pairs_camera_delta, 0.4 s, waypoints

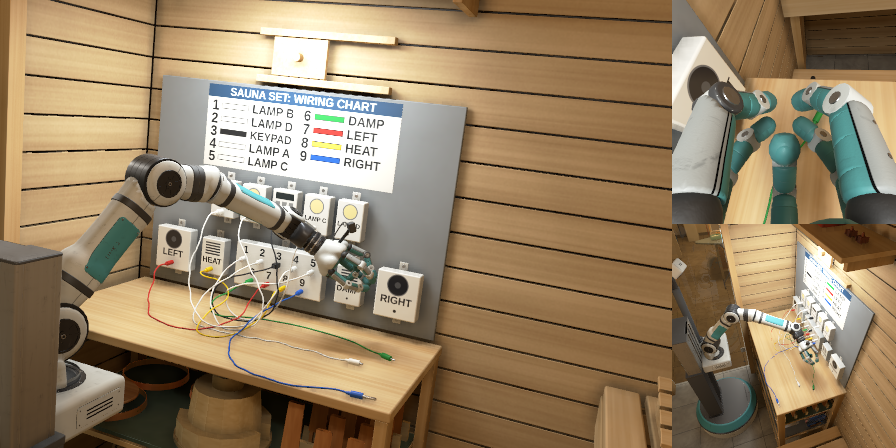R 78 149 1709, 80 60 3, -58 78 -22, 25, tips 0 -24 147, 24 -8 147, 10 13 147, 13 -17 93, -16 -5 147. Base. Camera 609, 11 -98 -17

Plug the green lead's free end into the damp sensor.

position x=-1 y=+99 z=+15 rotation rx=-2.4 ry=+18.6 rz=+20.1 grip=+1 thumb thumb_x=+0 thumb_y=+0 thumb_z=+0 index index_x=+0 index_y=+0 index_z=+0 middle middle_x=+0 middle_y=+0 middle_z=-1 ring ring_x=+0 ring_y=+0 ring_z=+0 little little_x=+0 little_y=-1 little_z=+0
